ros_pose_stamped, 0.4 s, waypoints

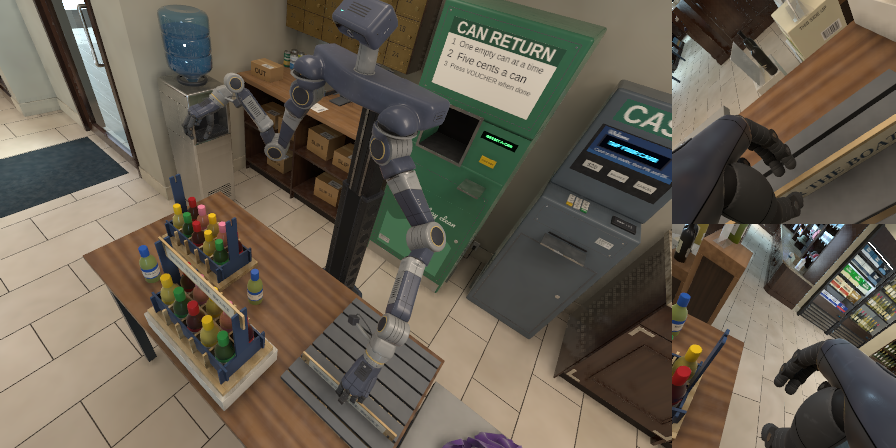R 423 -408 346, 24 -1 -97, 97 -3 24, 38, tips 15 20 124, 24 73 125, 7 74 125, -10 40 66, -21 39 60. L 467 571 57, 0 0 -100, -98 -17 0, 23, tips 15 -28 124, 23 -65 125, 7 -65 125, -10 -40 66, -21 -40 59. Base. Camera 836 721 1013, -56 -49 -67, -75 64 15
right_pose: {position: {x: 0.4226, y: -0.4080, z: 0.3456}, orientation: {x: 0.714, y: 0.689, z: 0.085, w: 0.086}}
right_gripper: {position: 0.0384}
right_thumb: {thumb_x: 0.0152, thumb_y: 0.0201, thumb_z: 0.1245}
right_index: {index_x: 0.0236, index_y: 0.0735, index_z: 0.1254}
right_middle: {middle_x: 0.0066, middle_y: 0.0735, middle_z: 0.1251}
right_ring: {ring_x: -0.0098, ring_y: 0.0403, ring_z: 0.0661}
right_little: {little_x: -0.0211, little_y: 0.0391, little_z: 0.0596}
left_pose: {position: {x: 0.4672, y: 0.5715, z: 0.0567}, orientation: {x: 0.766, y: -0.642, z: 0.003, w: 0.000}}
left_gripper: {position: 0.0228}
left_thumb: {thumb_x: 0.0151, thumb_y: -0.0276, thumb_z: 0.1240}
left_index: {index_x: 0.0235, index_y: -0.0653, index_z: 0.1252}
left_middle: {middle_x: 0.0066, middle_y: -0.0655, middle_z: 0.1248}
left_ring: {ring_x: -0.0097, ring_y: -0.0402, ring_z: 0.0657}
left_little: {little_x: -0.0210, little_y: -0.0395, little_z: 0.0593}
base: {forward: 0.0000, left: 0.0000, turn_left: 0.000}

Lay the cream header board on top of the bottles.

right_pose: {position: {x: 0.4225, y: -0.4083, z: 0.3457}, orientation: {x: 0.712, y: 0.692, z: 0.083, w: 0.084}}
right_gripper: {position: 0.0389}
right_thumb: {thumb_x: 0.0153, thumb_y: 0.0201, thumb_z: 0.1245}
right_index: {index_x: 0.0236, index_y: 0.0744, index_z: 0.1254}
right_ring: {ring_x: -0.0098, ring_y: 0.0404, ring_z: 0.0655}
right_little: {little_x: -0.0209, little_y: 0.0390, little_z: 0.0596}
left_pose: {position: {x: 0.4672, y: 0.5715, z: 0.0327}, orientation: {x: 0.770, y: -0.638, z: -0.001, w: 0.000}}
left_thumb: {thumb_x: 0.0152, thumb_y: -0.0275, thumb_z: 0.1240}
left_index: {index_x: 0.0235, index_y: -0.0653, index_z: 0.1253}
left_middle: {middle_x: 0.0066, middle_y: -0.0649, middle_z: 0.1242}
left_ring: {ring_x: -0.0101, ring_y: -0.0407, ring_z: 0.0645}
left_little: {little_x: -0.0216, little_y: -0.0395, little_z: 0.0594}
base: {forward: -0.0001, left: 0.0001, turn_left: 0.000}
